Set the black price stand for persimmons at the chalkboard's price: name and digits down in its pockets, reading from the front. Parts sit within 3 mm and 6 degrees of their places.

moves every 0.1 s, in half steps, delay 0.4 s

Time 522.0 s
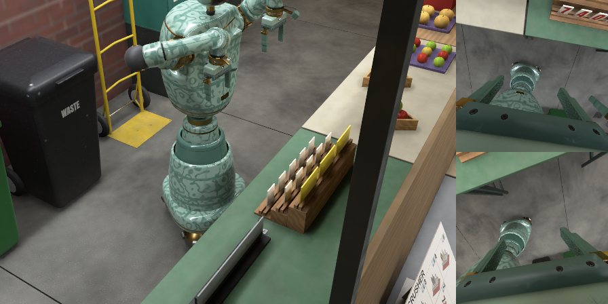C537 R489759678500600500442500419110e418718668 L542735731500600500442500418110e559695799

hold
L499500502 B501499500
B503496502
R500498500 B506491504
B509487505
B511482507
B514478508
B517475510
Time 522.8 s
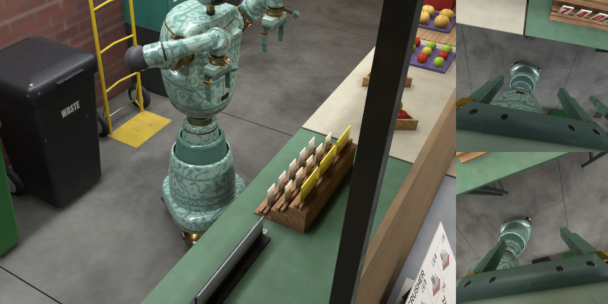C537 R489759677500600499442500418110e418718667 L543735730500600500443500418110e559695798

B519472511
B521468513
B524465514
L498498499 B526463515
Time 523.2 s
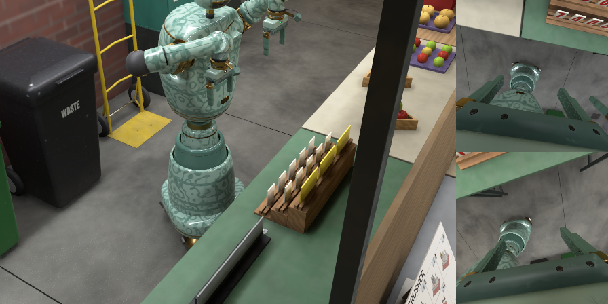C537 R491758668500600499444500417110e420718657 L543735722500600500444500417110e558695792

B527461516
B528459516
B528458517
B529458517
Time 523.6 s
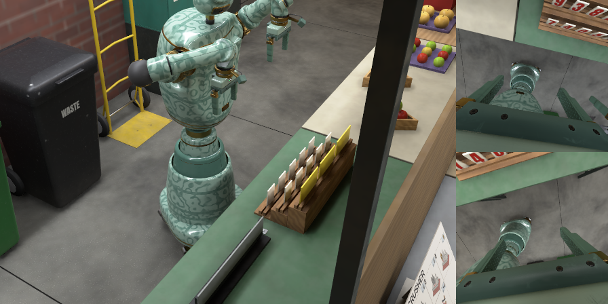C537 R496758652500600499447500415110e425718640 L546735708500600500448500415110e558695779

B529458517
B529457517
B528458517
B528459517
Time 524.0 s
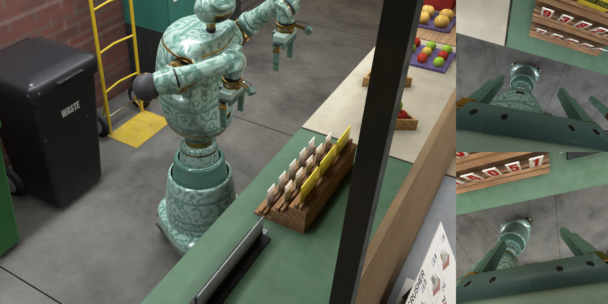C537 R503759633500600500452500412110e433718617 L550735691500600500452500412110e558695763

R499500502 B527460516
B526462515
B524465514
B522467513
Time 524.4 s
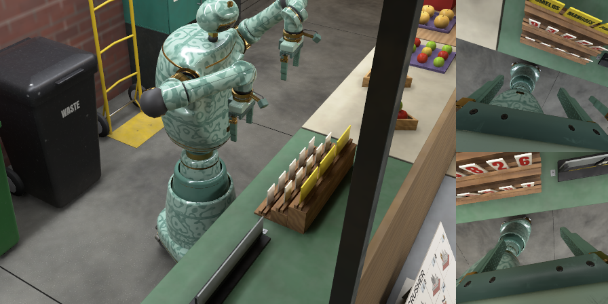C537 R511759613500600500456500410110e442718594 L555735673500600500457500410110e560695746

B520470512
B517474510
B515478508
B512482507
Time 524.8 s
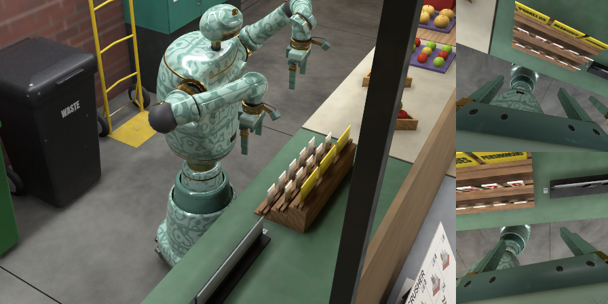C537 R519759596500600500460500408110e451718573 L560735658500600500461500408110e562695730

B510486506
B507490504
B504494502
hold
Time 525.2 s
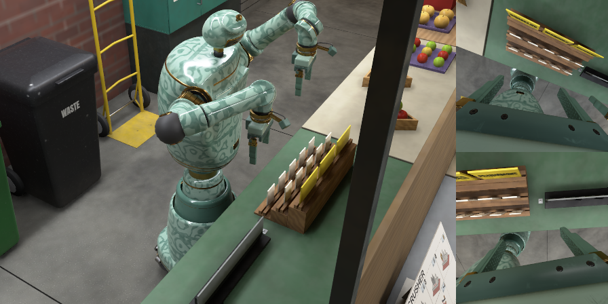C537 R524759584500600500463500407110e457718559 L564735648500600500463500407110e563695720

hold
hold
hold
hold
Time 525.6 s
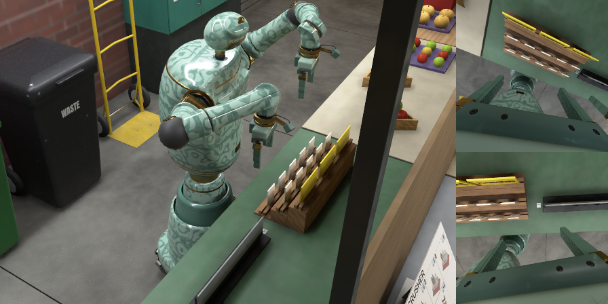C537 R526759581500600500464500407110e460718553 L565735645500600500464500407110e564695715

hold
hold
R511504503500514500460 L514500511500496500500
R523510503500530500460e524506496 L531500520500490500500
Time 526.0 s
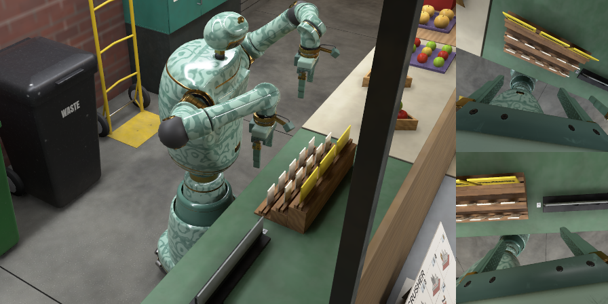C537 R526759581500600500464500407110e460718553 L565735645500600500464500407110e564695715

R527512504500538500460e534512495 L542500529500486500500
R527512504500538500460e531512495 L545498532500486500500
R527512504500536500500e531506497 L548498534500484500500
R527512504500536500500e525500500 L551498540500482500500
R527512504500536500500 L553498546500482500500
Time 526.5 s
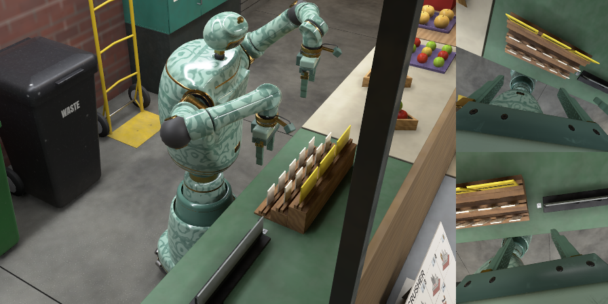C537 R528760581500600500454500411070e463718553 L568735647500600500467500405110e565695717

R527512504500538500500 L555498550500480500500
R527510504499538499500 L556498554501480499500
R525512503499536499500 L555498558501478499500
R525512503500536500500 L553498563500478500500
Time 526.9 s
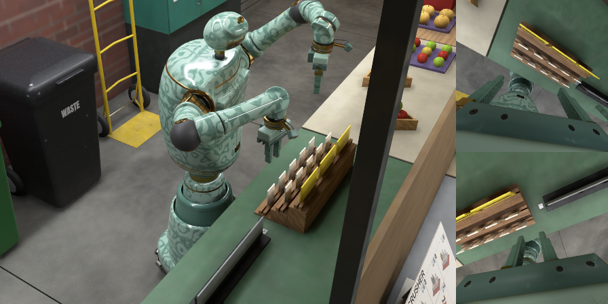C537 R534763582500600500432500427030e469719553 L579735654499600500479500402110e568696724

R528512503501538499500 L555498567499478499500
R530510505499536499500 L552498570500478497500
R527510504499536499500 L547498571501476499500
R525512503500536500500 L543498573500476500500
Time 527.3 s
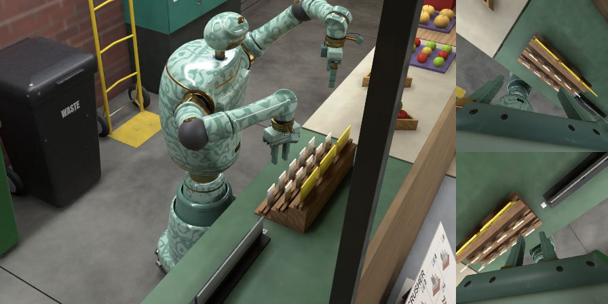C537 R540765583500600499414500449030e475719553 L591735666499600500494500400110e570697732

R525514503500536500500 L542498574500478500500
R527512504500538500500 L537500575500478500500
R527510504500538497500 L535498575501478499500
R527512504500536497500 L529498572501480499500
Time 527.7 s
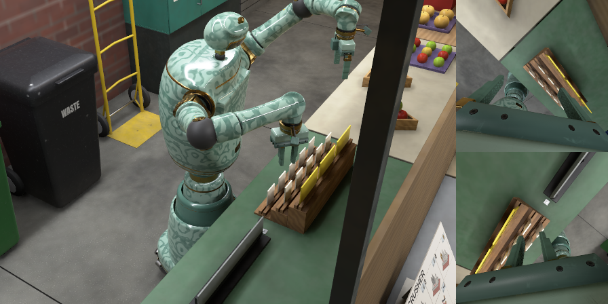C537 R547768584500600499403500474030e481719554 L602735681500600500511500401110e571698743

R525512503500536500500 L525498571500480500500
R525514503500536500500 L521500569501480501500
R527512504500536500500 L518500567501482501500
R525514503500536500500 L515498561501484499500
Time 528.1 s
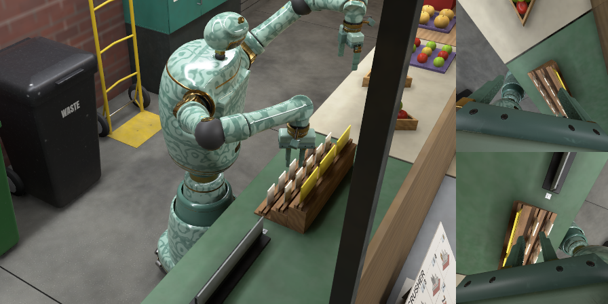C537 R553771584500600500400500502030e486720555 L610735697500600499528499404110e570699754

R525514503499536499500 L512498555501486499500
R527516504499532499500 L508498548500486500500
R527518504500524500500 L505498542500488500500
R523520503500512500500 L504498524
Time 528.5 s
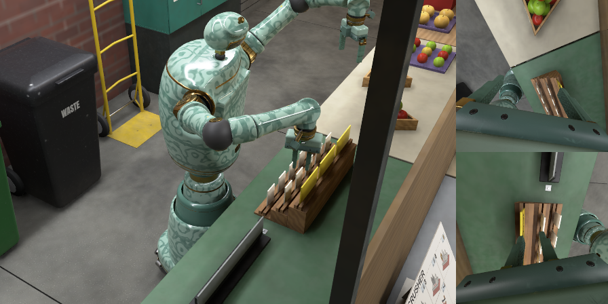C537 R559774585500600500404500529030e492721556 L615735711499600499541500409110e568701762

R516518502 L500498508
R507510499
R500504500
R499500501
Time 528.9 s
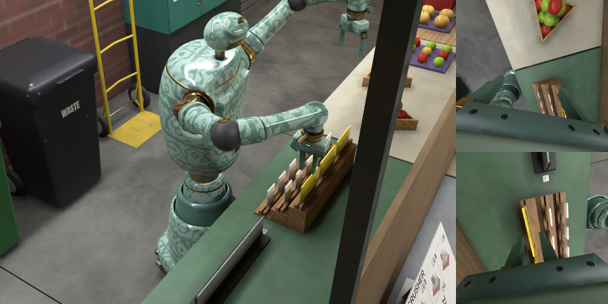C537 R565777586500600500414500550030e497723558 L617735722500600499550500413110e566702768

hold
hold
hold
hold
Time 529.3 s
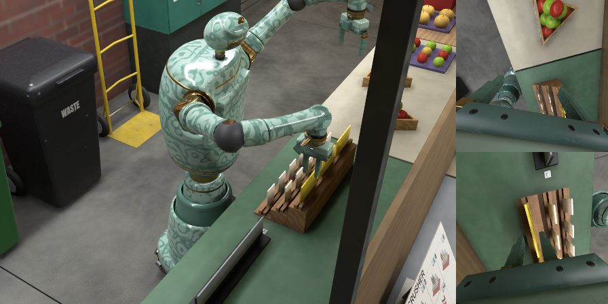C537 R567780586500600500414500552030e499724558 L617735723500600500551500414110e566702769

hold
hold
R497498500
hold
R499498501
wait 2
R499520501500502497500
R499540501
R500542500
R500532500
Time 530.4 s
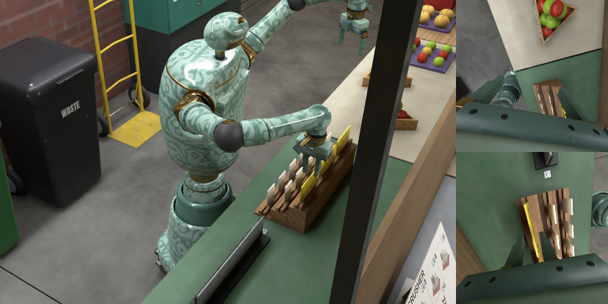C537 R567780586500600500414500551030e499724558 L617735723500600500550500414110e566702769

R499518501 L499498501
hold
hold
R499498499500500500470
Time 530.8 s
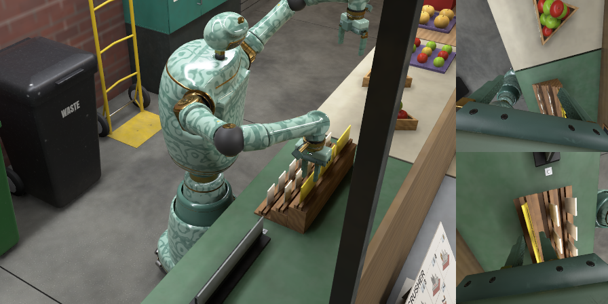C537 R567787586501600500415501552030e499727557 L617735723500600500550500414110e566702769

hold
hold
hold
hold
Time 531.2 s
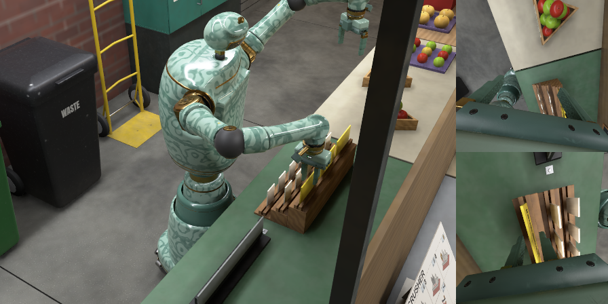C537 R567789586501600500415501552030e500729557 L617735723500600500550500414110e566702769

hold
R499478501
R497454500
R490428493
R476416484
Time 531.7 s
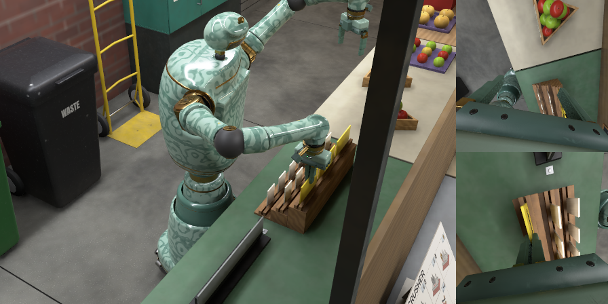C537 R567789586501600500415501552004e500729557 L617735723500600500550500414110e566702769

R454430467e446464491
R433458451
R421488443
R416508440
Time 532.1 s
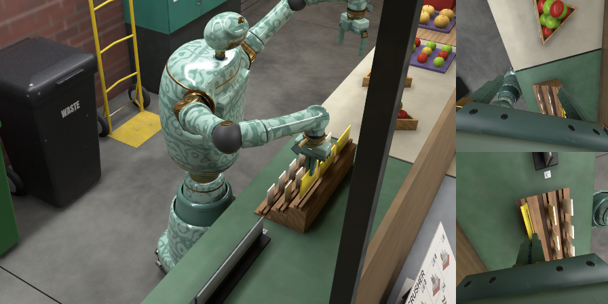C537 R565778585501600500415501552004e498725557 L617735723500600500550500414110e566702769

R417518441
R416524440
R416524440
R417524441
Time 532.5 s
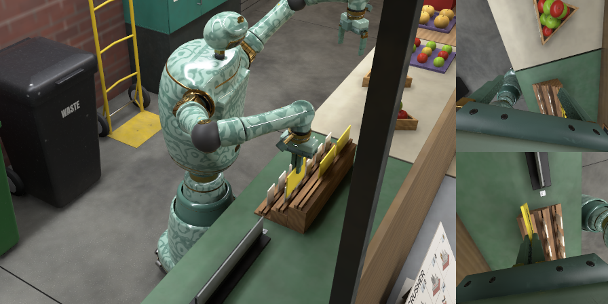C537 R551771575502600500415501552004e483721554 L617735723500600500551500414110e566701769

R421526443
R426528444500498503500
R434526453
R447524463
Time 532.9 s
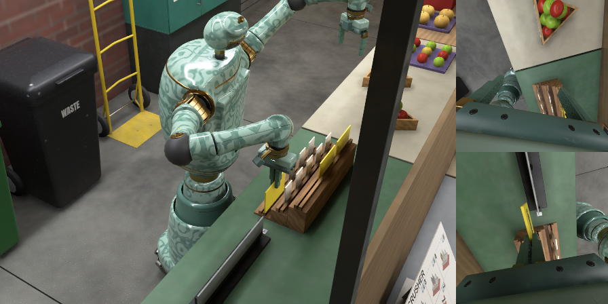C537 R533775562502600500415501552004e464730549 L617735723500600500550500414110e566701769

R465520476
R480518486
R492510494
hold
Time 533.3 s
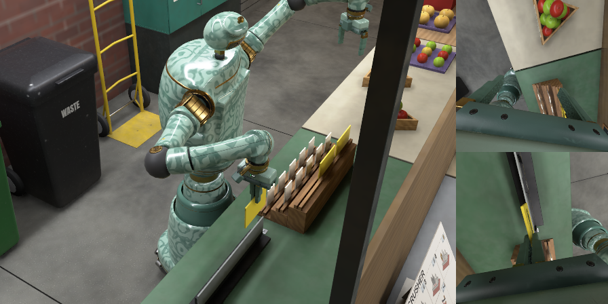C537 R519781551501600500414501551004e449741549 L617735723500600500550500414110e566701769

hold
hold
hold
hold
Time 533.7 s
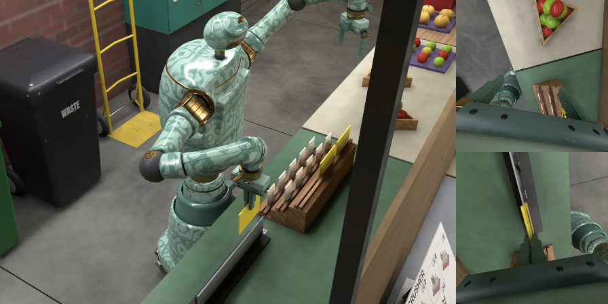C537 R515784548500600500414500552004e444746550 L617735723500600500550500414110e566701769

hold
R500516497
R501532496
R501538496
R501534499
R503524500
R506514497
R504512496
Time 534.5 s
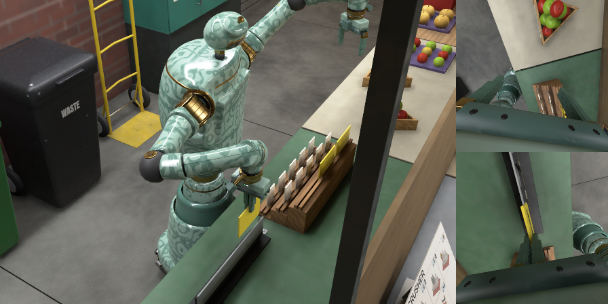C537 R515787547500600500414500552004e444747550 L617735723500600500550500414110e566701769

R501516499
R500526500
R499536501499500499500
R499540501
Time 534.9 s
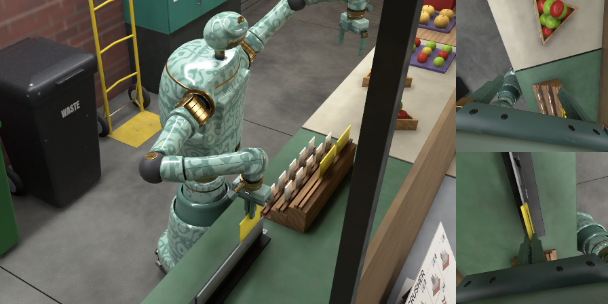C537 R516793547500600500414500552004e444747550 L617735723500600500550500414110e566701769

R499540501
R499532501
R499522501
R497512500
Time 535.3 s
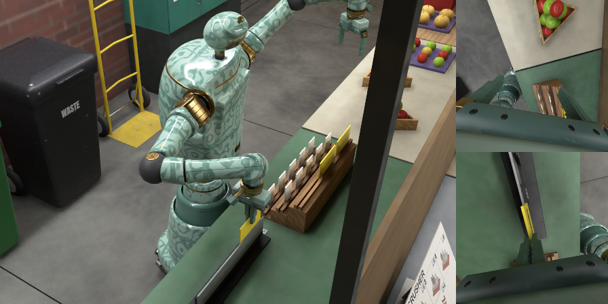C537 R516798547500600500414501552004e444748551 L617735723500600500550500414110e566701769

hold
hold
hold
R500498500500500500526
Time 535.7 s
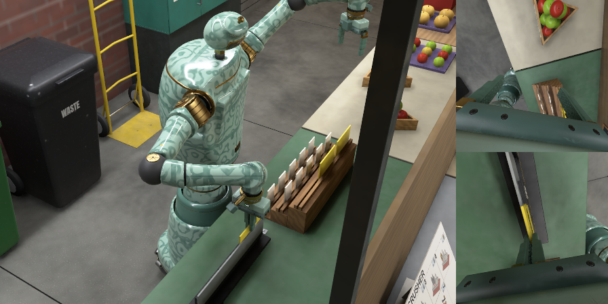C537 R516806547501600499414501552004e443749551 L617735723500600500550500414110e566701769

hold
hold
hold
R500488503
R501466504
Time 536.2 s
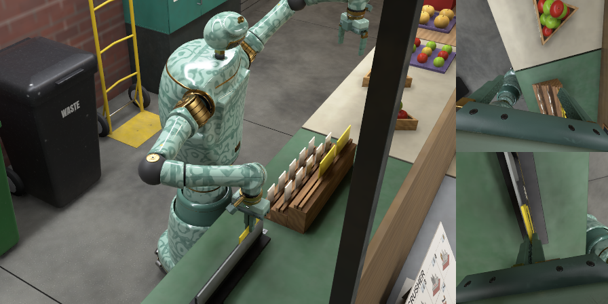C537 R516806547501600500414501552011e443749551 L617735723500600500550500414110e566701769

R513446519
R529434541
R546442564
R557460578
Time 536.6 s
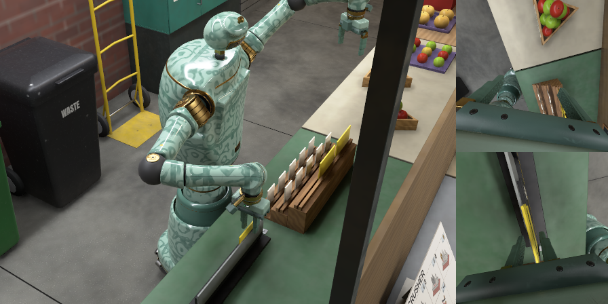C537 R516805547501600500414501552030e443749551 L617735723500600500550500414110e566701769

R560478584e574462489
R561488588
R564494588
R566494590
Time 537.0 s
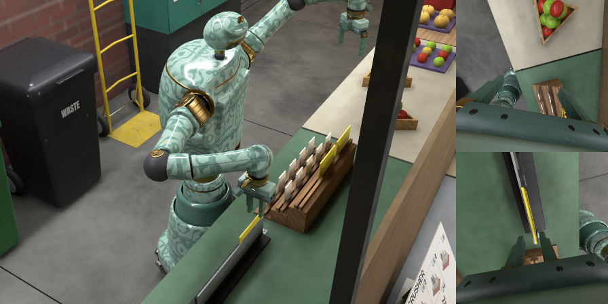C537 R522793555501600499414501552030e449743549 L617735723500600500550500414110e566701769

R563496590
R563496590
R564496588
R564498585
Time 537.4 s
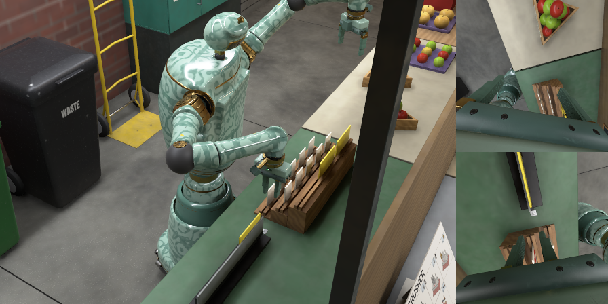C537 R536790573500600499414501552030e467735548 L617735723500600500550500414110e566701769

R557502578
R549504567
R535508550
R522510531
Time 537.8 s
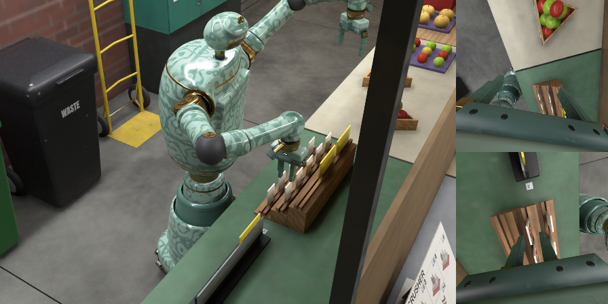C537 R549789592500600499414500552030e488730552 L617735723500600500550500414110e566701769

R513510516
hold
hold
hold
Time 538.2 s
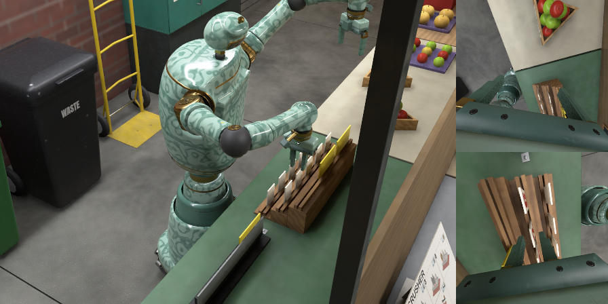C537 R559790607500600500414500552030e504729559 L617735723500600500550500414110e566701769

hold
hold
hold
hold
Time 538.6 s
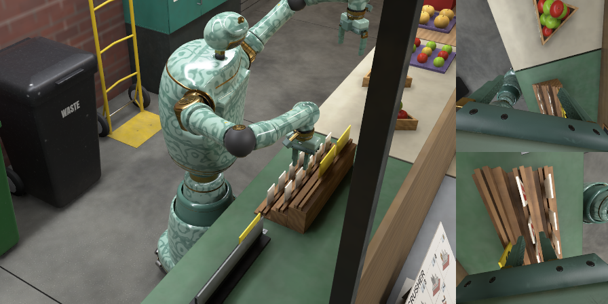C537 R561791609501600500414500552030e507730560 L617735723500600500550500414110e566702769

R500520500
R500540500e506514500
R499544499
R499534499
R499518501
R499506501
hold
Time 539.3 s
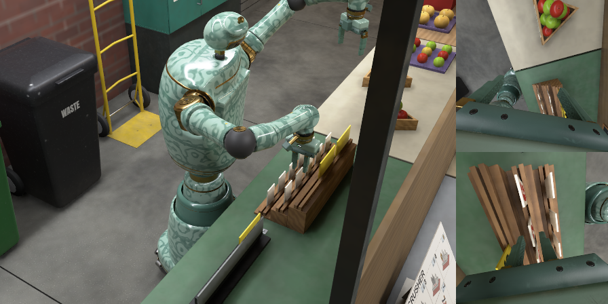C537 R561796609500600500414500552030e507732560 L617735723500600500551500414110e566702769

R500498500500500500471
hold
hold
hold
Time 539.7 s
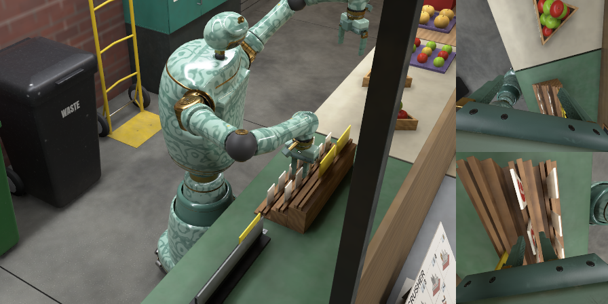C537 R561800609501600500414500552030e508734560 L617735723500600500550500414110e566701769

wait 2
R497476500
R499450499
R494424494
R489408486
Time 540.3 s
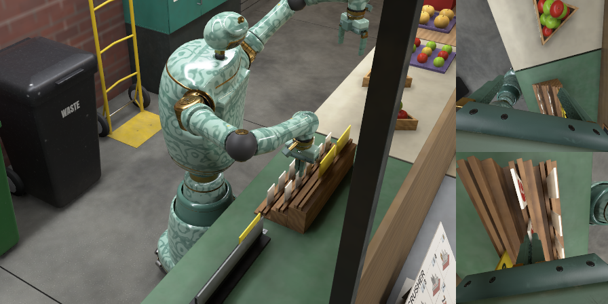C537 R561800609500600500414500552003e508734560 L617735723500600500550500414110e566701769

R475408469
R464420452
R451444433
R443466422
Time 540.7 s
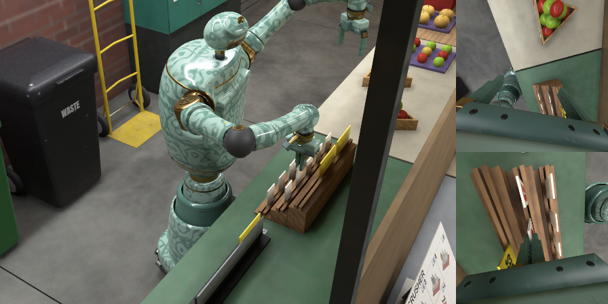C537 R561791608501600500414500552003e506729560 L617735723500600500550500414110e566701769

R439488415
R436502412
R437508413
R436512415
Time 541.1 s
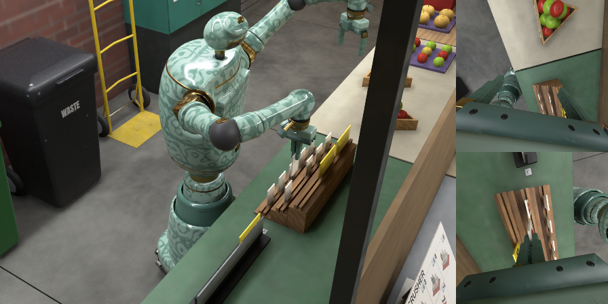C537 R554774598501600500414501552003e493722556 L617735723500600500550500414110e566701769

R436512415
R437512413
R437512413
R437512413
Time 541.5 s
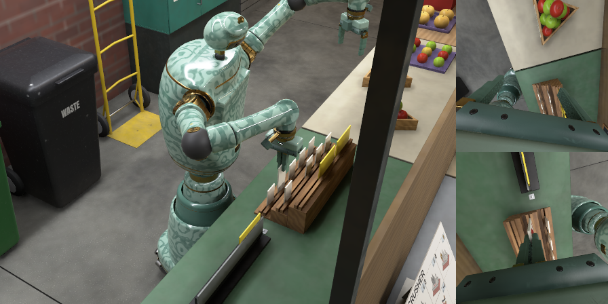C537 R541773580501600500414501552003e474726550 L617735723500600500550500414110e566702769

R437512413
R436514412
R436514412
R439512412
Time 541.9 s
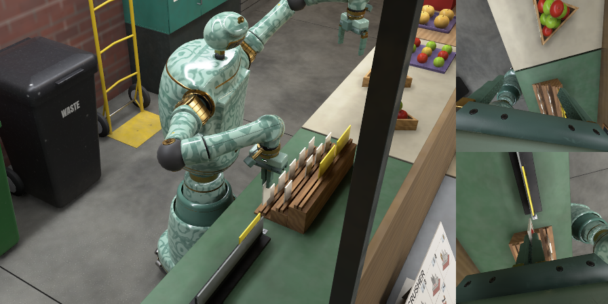C537 R527775561501600500414501552003e457735549 L617735723500600500550500414110e566701769

R439512412
R441514417
R447516429
R457518442
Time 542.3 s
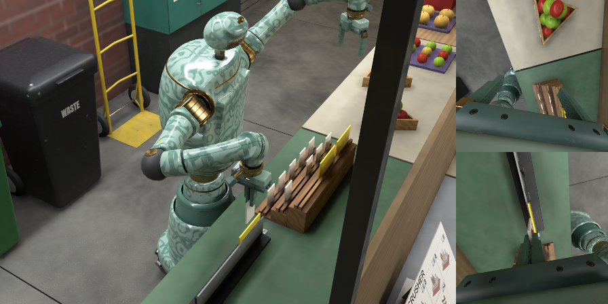C537 R514778543501600500414501552003e445745550 L617735723500600500550500414110e566701769

R471518462
R483514477
R492508489
hold
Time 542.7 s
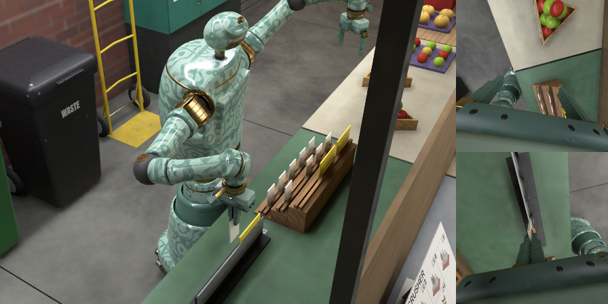C537 R502780526501600500414501552003e439750552 L617735723500600500550500414110e566701769

hold
hold
hold
hold
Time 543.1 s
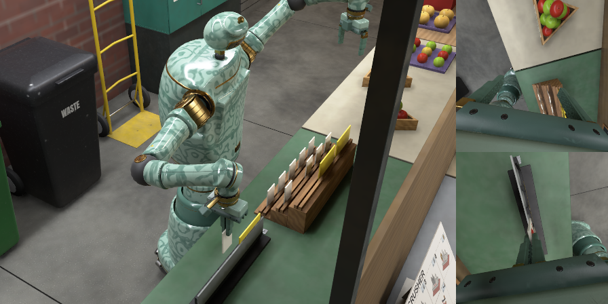C537 R498783520501600500414501552003e437752553 L617735723500600500550500414110e566701769

hold
R503516500
R503532500
R501538501
R500534500
R503524497
R507514496
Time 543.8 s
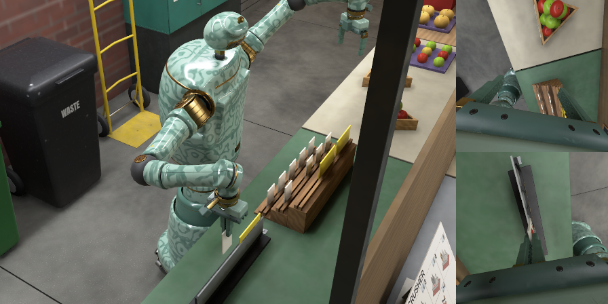C537 R498785520500600499414501552003e437752553 L617735723500600500550500414110e566701769

R506512497
R501516499
R500528500
R499536501
